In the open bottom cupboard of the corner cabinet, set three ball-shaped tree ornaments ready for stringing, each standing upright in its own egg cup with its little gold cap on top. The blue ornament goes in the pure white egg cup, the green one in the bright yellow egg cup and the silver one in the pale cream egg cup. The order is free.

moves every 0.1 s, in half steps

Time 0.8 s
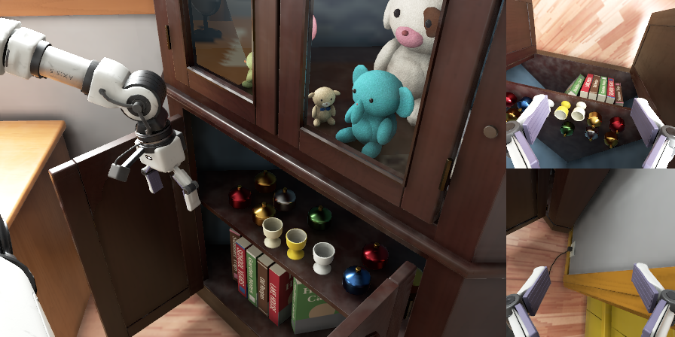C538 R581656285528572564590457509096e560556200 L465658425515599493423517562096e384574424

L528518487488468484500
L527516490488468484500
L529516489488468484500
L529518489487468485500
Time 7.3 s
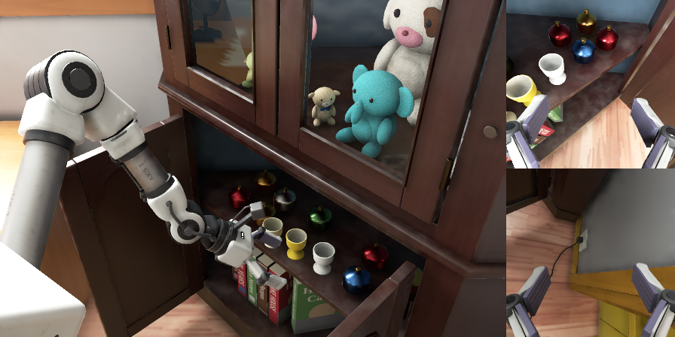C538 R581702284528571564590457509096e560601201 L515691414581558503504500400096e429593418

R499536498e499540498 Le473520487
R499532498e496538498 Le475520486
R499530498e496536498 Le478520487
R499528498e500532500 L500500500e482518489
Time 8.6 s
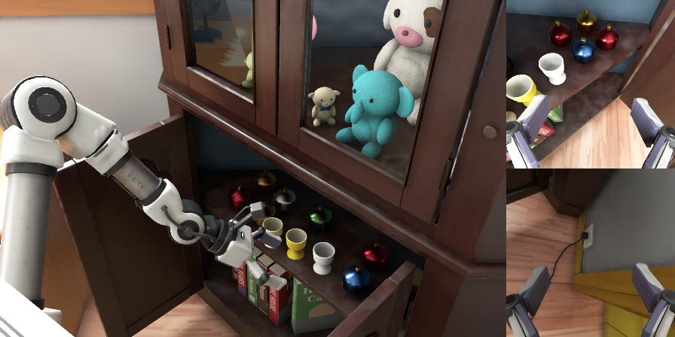C538 R581716284528571564590457509096e560616200 L515691414582558503504500400096e419601412

hold
L517504503503500498472
L538508504508502497500
L555512507507506500500
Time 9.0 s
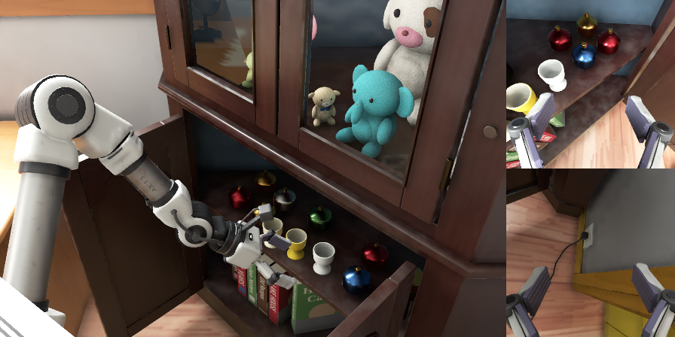C538 R581716284528572564590457509096e560616200 L520693414582557504503503400075e427599410

L563512508506508501500
L570512508504510502500
L573512509502514503500
L570514508501514504500
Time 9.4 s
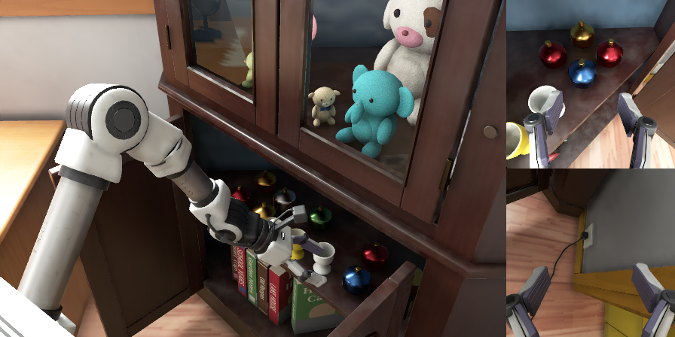C538 R581716284528572564590457509096e560616200 L536696416581559498494506400068e448598403

L563514508501512504500
L553514508502510506500
L540512508502508506500
L524506505
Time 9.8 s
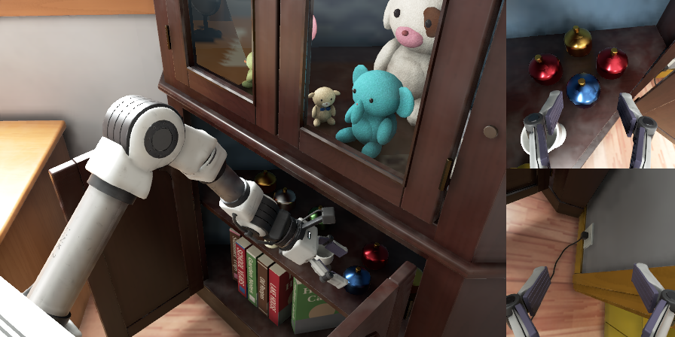C538 R581716284528572564590457509096e560616200 L546699418577563493487506401068e462601399

L507500502500500500500
hold
hold
hold
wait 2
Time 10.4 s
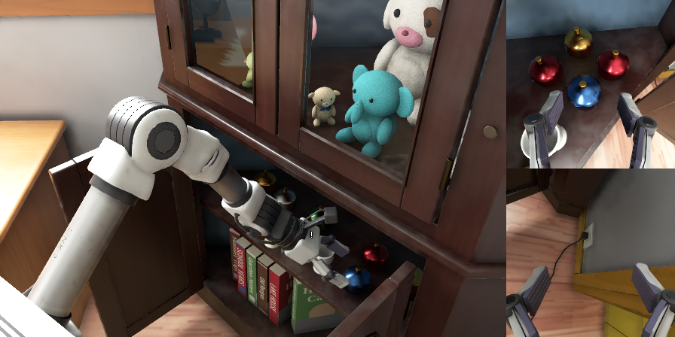C538 R581716284528571564590457509096e560616200 L547699418578563494487506401068e463602399

L498498501
hold
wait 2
L511508502496502498500
L528518504495504496500
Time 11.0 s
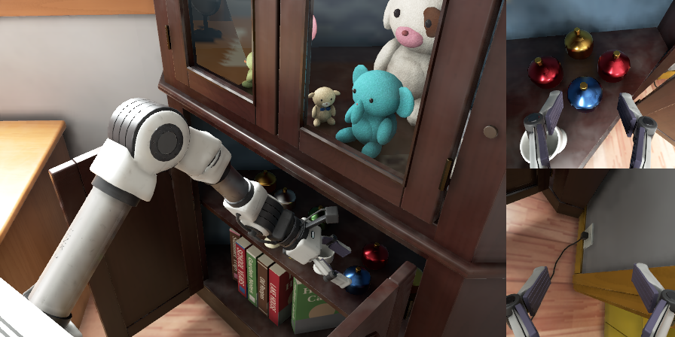C538 R581716284528571564590457509096e560616200 L548699418578562493487505401068e464603399

L535524507499504498500
L533520508503502500500
L524516505502502506500
L511516502500502510500
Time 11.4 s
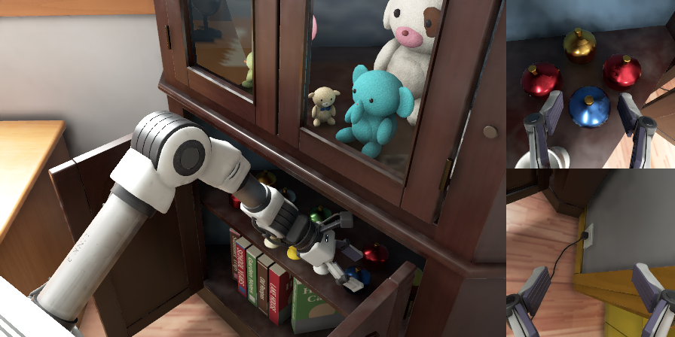C538 R581716284528572564590457509096e560616200 L555705420576564490484504401068e471608398

L501518502498502511500
L498522501497502512500
L500524500495500511500
L504522499498500507500
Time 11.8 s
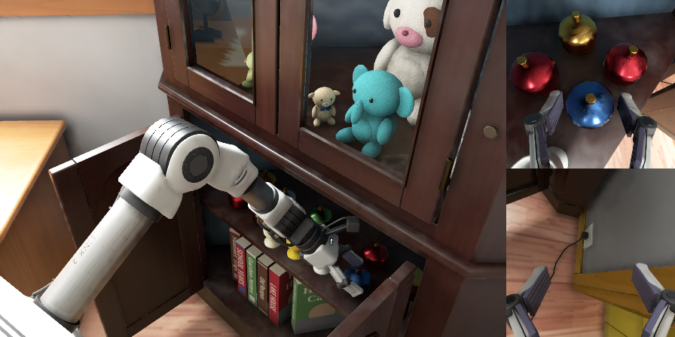C538 R581716284528572564590457509096e560616200 L555709420571570488483501402068e474611398

L504514499
L500504500
L497498500500500500500
hold
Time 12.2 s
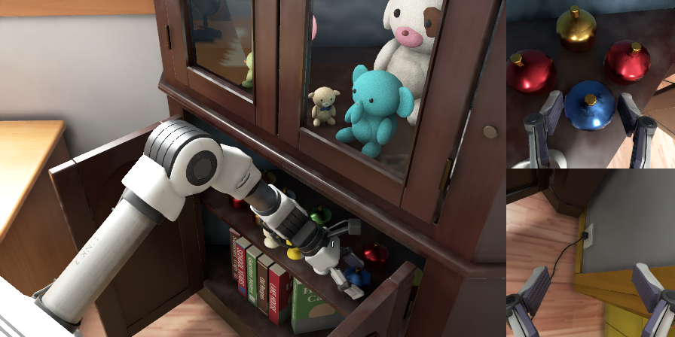C538 R581716284528571564590457509096e560616200 L556711420570571488482500402068e475613398

hold
L500498500500500500486
hold
hold
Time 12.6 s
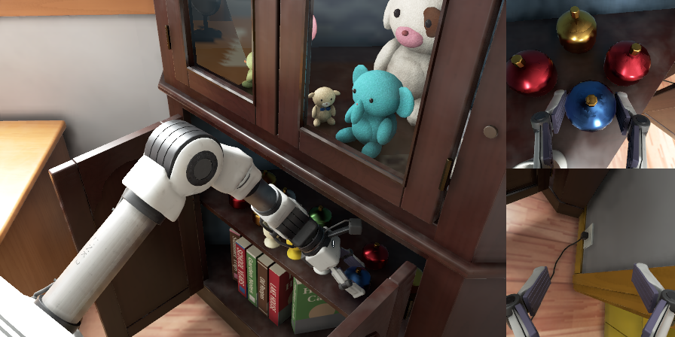C538 R581716284528571564590457509096e560616200 L556711420570571488482500402059e475613398

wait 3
L497496500
L497486500499498498500
L494472499499496496500
L490468497499494491500
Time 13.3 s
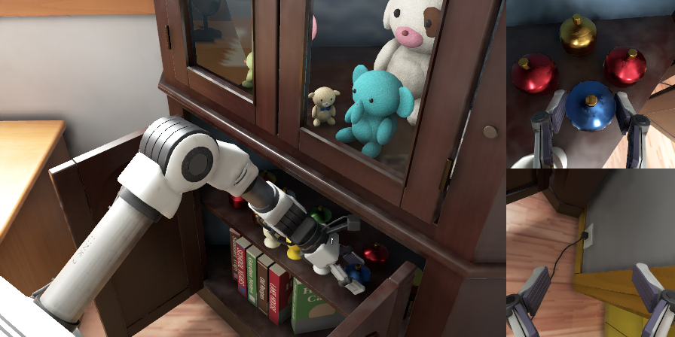C538 R581716284528571564590457509096e560616200 L555707420571569489484500401058e474610398

L489468498497492490500
L485462503497486490500
L481454511499478488500
L474454522500472490500
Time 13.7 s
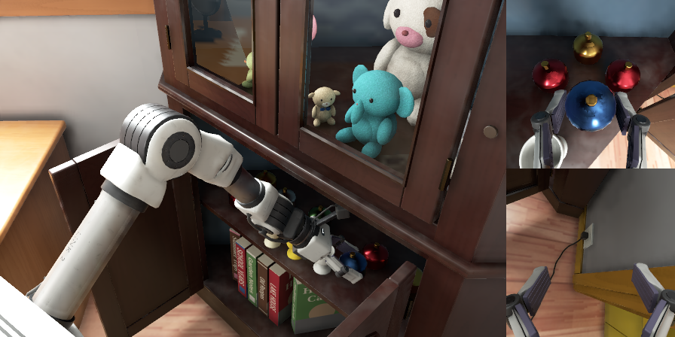C538 R581716284528571564590457509096e560616200 L552699421578563498497500400058e468604397

L470458530500470493500
L463468537498468501500
L460480544499468508500
L463490542499472513500
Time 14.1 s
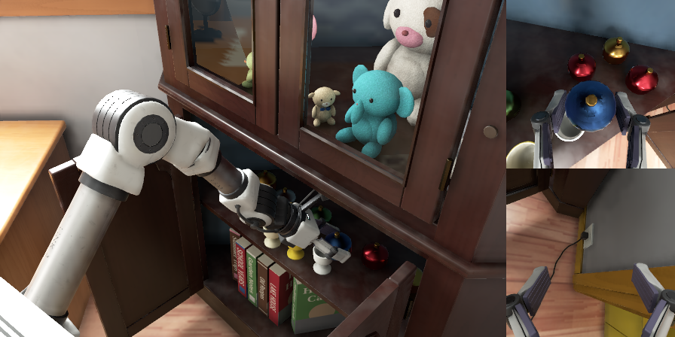C538 R581716284528571564590457509096e560616200 L545693428576563513517499402058e459598397

L469498535498478514500
L476506525498484514500
L483510517498490511500
L491506509499494506500
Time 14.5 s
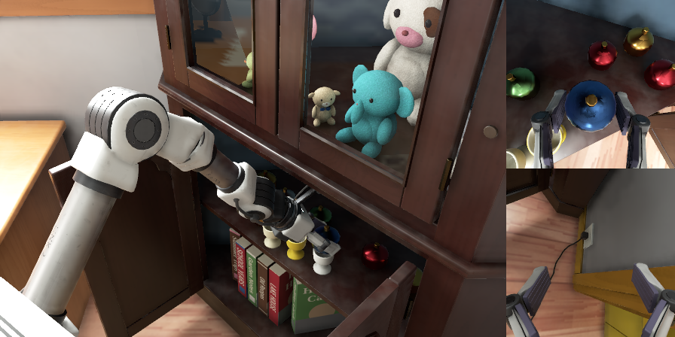C538 R581716284528571564590457509096e560616200 L540695434568571521530499405058e457597398

hold
hold
hold
hold
L497502500
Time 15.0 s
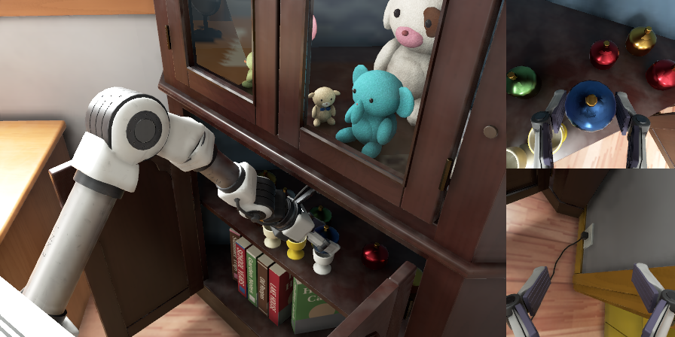C538 R581716284528571564590457509096e560616200 L540695435567571521531499405058e457597398

L496506498
L496510498
L497510500
L497510500
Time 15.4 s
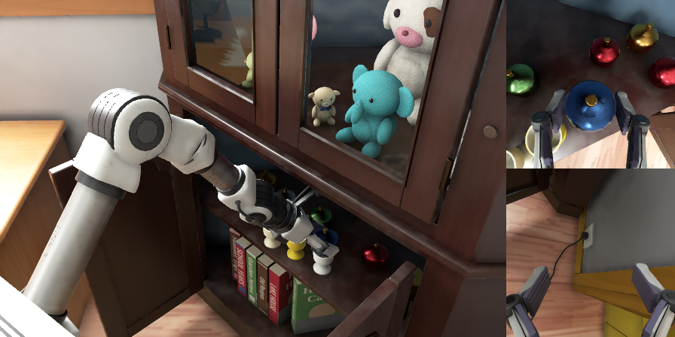C538 R581716284528572564590457509096e560616200 L539697435567571521530499405058e457598398

L499510498
L499508498
L497498500
hold
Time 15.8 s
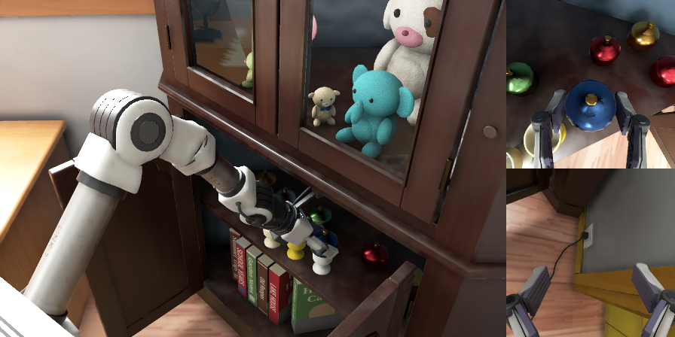C538 R581716284528571564590457509096e560616200 L539697434567571521530499405058e458599399

hold
hold
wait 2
L499500498500500500510
hold
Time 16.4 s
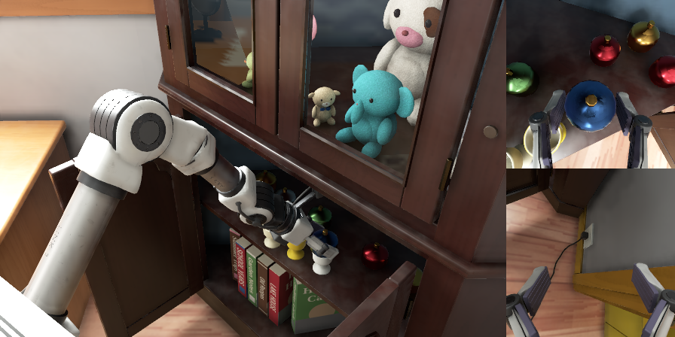C538 R581716284528571564590457509096e560616200 L539698434567571521531499405068e458599399

hold
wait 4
L496490498500500497500
L492478499498500494500
L495470504495498486500
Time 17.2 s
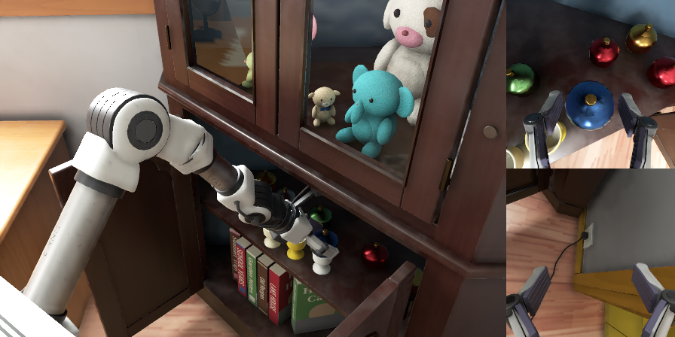C538 R581716284528571564590457509096e560616200 L539695434569570521530499405068e456598399

L504468509495498479500
L513466521496498474500
L515466531494496472500
L514472539494498472500
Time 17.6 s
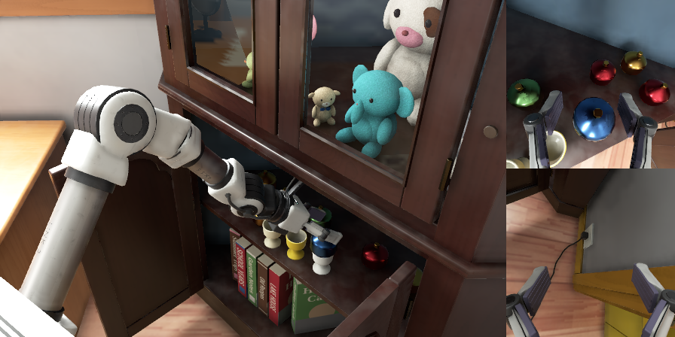C538 R581716284528571564590457509096e560616200 L541689437578559520531491405068e451599403

L511480546497500475500
L502494553500504480500
L494508556502508486500
L488524561507514492500
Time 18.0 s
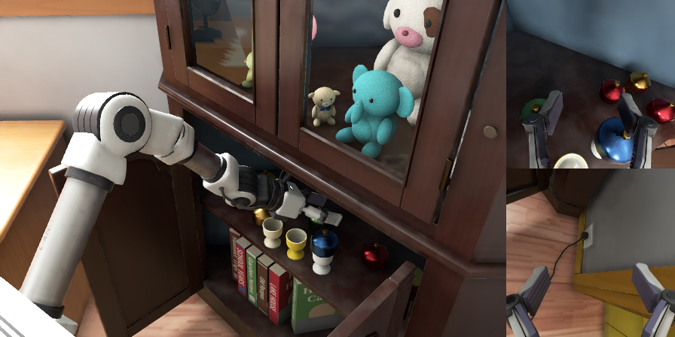C538 R581716284528571564590457509096e560616200 L542687449587546517527484405068e447607412

L484538559509518499500
L482542553511518505500
L486538542510516507500
L492524526508510507500
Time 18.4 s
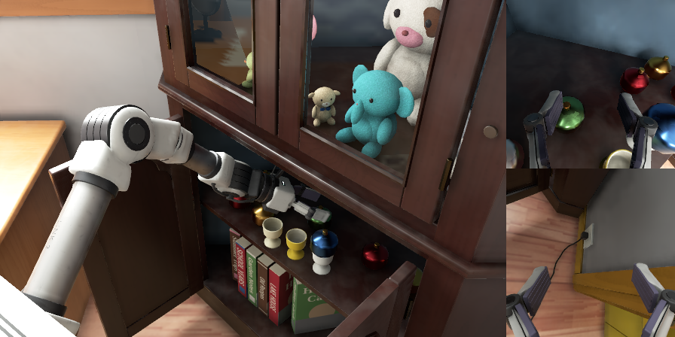C538 R581716284528572564590457509096e560616200 L539695460588546509515490402068e446617420

hold
hold
hold
hold
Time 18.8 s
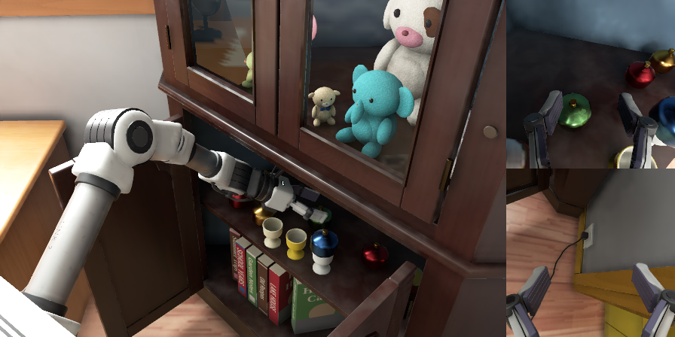C538 R581716284528572564590457509096e560616200 L539697462588548507513492401068e446618420

hold
L500498497
hold
hold
L499512508502504503500
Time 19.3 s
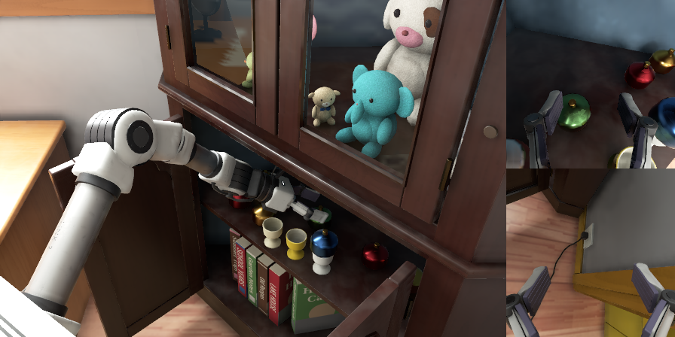C538 R581716284528572564590457509096e560616200 L539697462588548507513492401068e446618420

L500526520506510508500
L504530526506512508500
L507526522508514507500
L503524515506512508500
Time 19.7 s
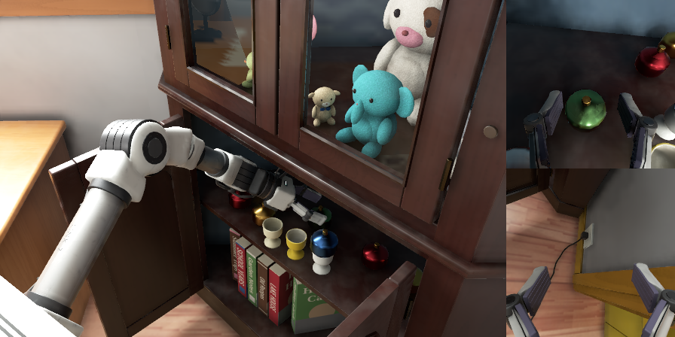C538 R581716284528572564590457509096e560616200 L540704467585553501503498400068e451625422

L501522509504510512500
L501522504502508513500
L498522501502506513500
L504522499503504510500
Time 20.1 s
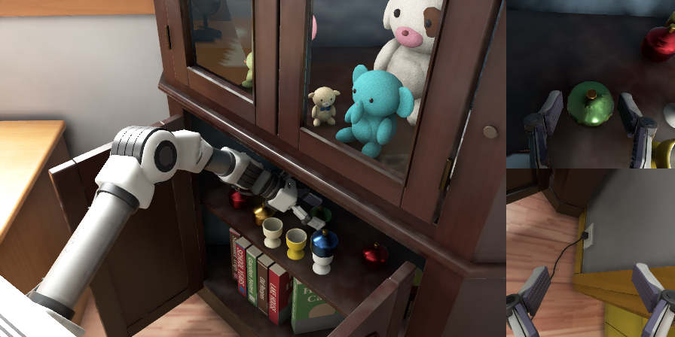C538 R581716284528572564590457509096e560616200 L540709468579561498497500400068e454629422

L509518499502502506500
L506510498
hold
L499498498500500500500
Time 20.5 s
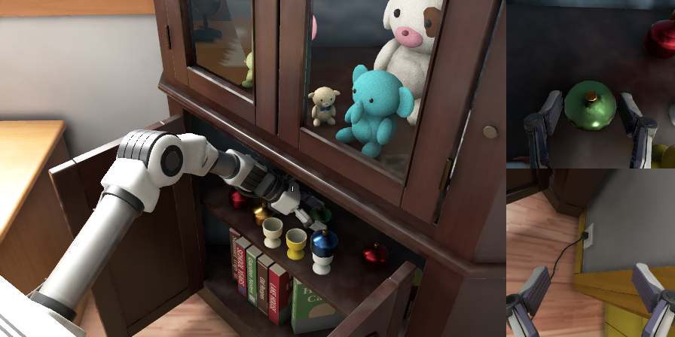C538 R581716284528572564590457509096e560616200 L541711468578562497497500400068e457630421

hold
hold
L500498500500500500486
hold
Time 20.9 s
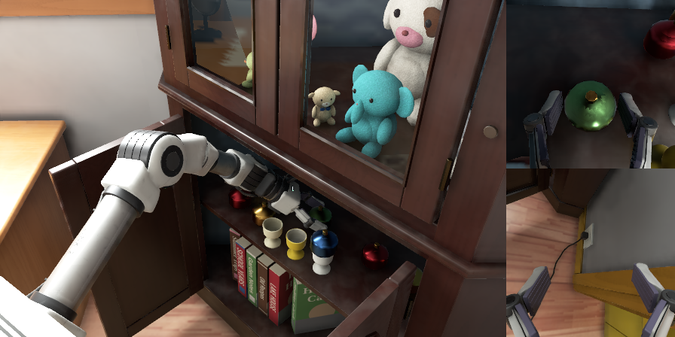C538 R581716284528572564590457509096e560616200 L541711468578562497497500400065e457630421

L499498498
hold
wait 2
L499496498
L496486498500500497500
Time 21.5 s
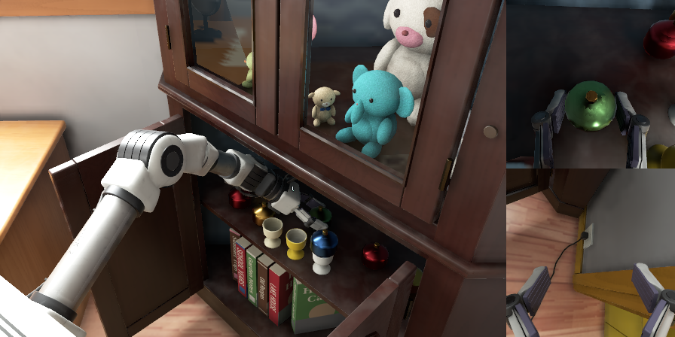C538 R581716284528572564590457509096e560616200 L541711468578562497497500400058e457630421

L494474495498500494500
L489468491496498491500
L483466487495496486500
L476464480495494486500
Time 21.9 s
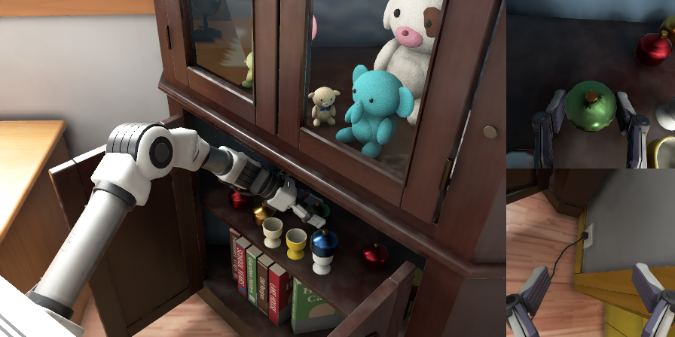C538 R581716284528571564590457509096e560616200 L540706467581558497498498400058e452626422

L470462475496494488500
L466458470500496493500
L464456464500498497500
L467462458500500503500
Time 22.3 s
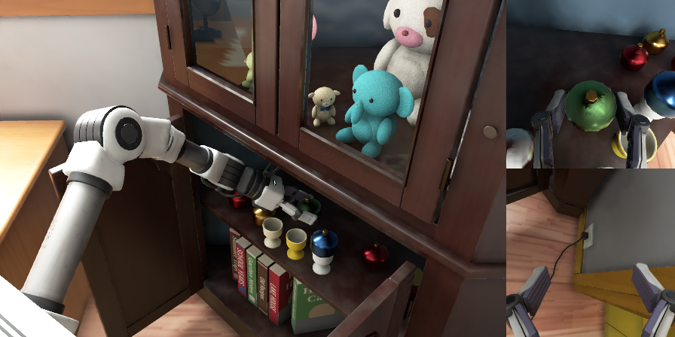C538 R581716284528571564590457509096e560616200 L532697460586552500502497400058e439617422

L470474452501502509500
L475488449502502513500
L477498448503504515500
L484504457503504515500
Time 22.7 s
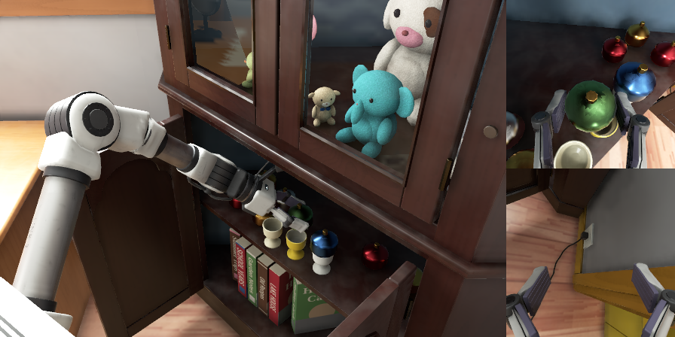C538 R581716284528571564590457509096e560616200 L527694450581558500501499400058e431610419

L489508471502502513500
L495506484
L498502494501500502500
hold
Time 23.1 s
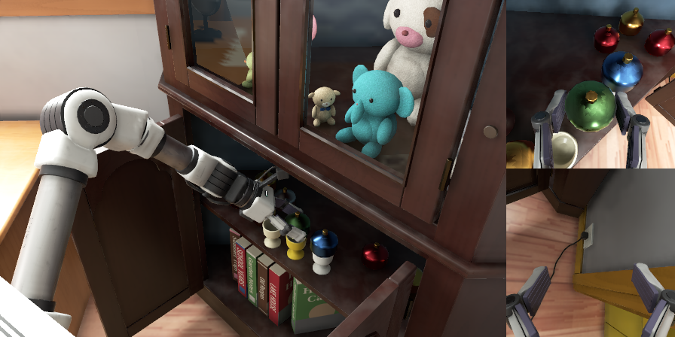C538 R581716284528572564590457509096e560616200 L525695446578563500501500400058e431608417

hold
hold
L500502500
L500508500
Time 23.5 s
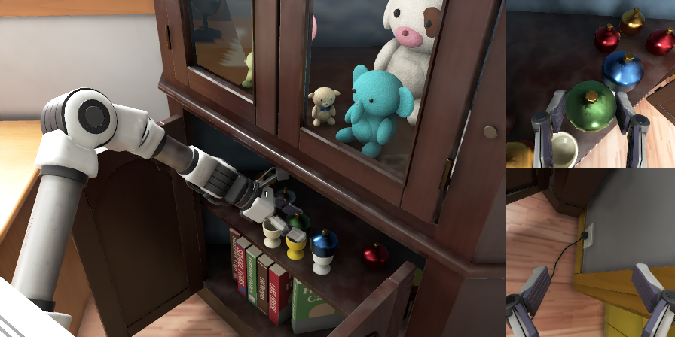C538 R581716284528572564590457509096e560616200 L525696446578563501501500400058e431608417

L500510500
L499508498
L499506498
L499506498
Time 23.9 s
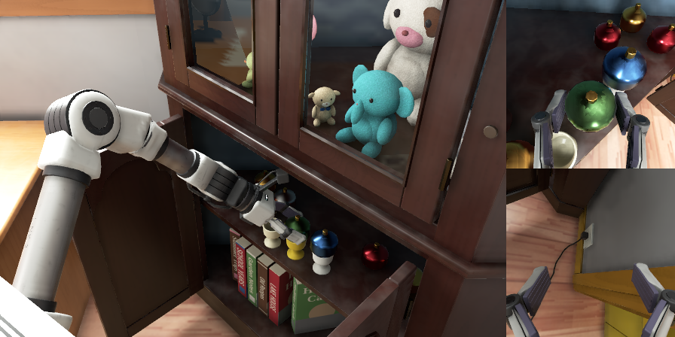C538 R581716284528572564590457509096e560616200 L525698446578563501501500400058e432609418

hold
L499498498
hold
L500498500
hold
